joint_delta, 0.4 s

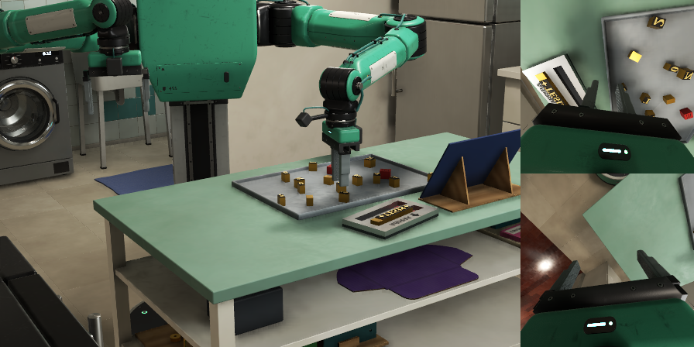R joints 96 43 -83 103 -84 99 -119, 574 -199 1098, 0 0 -100, 0 100 0, 110. L joints 89 42 -98 84 89 -81 140, 672 277 937, 1 1 -100, -99 -14 -1, 34. Torso joints 654. Base. Camera 2295 -87 1450, -95 11 -29, 12 99 -2

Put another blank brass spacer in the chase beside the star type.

R501500500500500501500500 L488480503572484500465500 B500500500
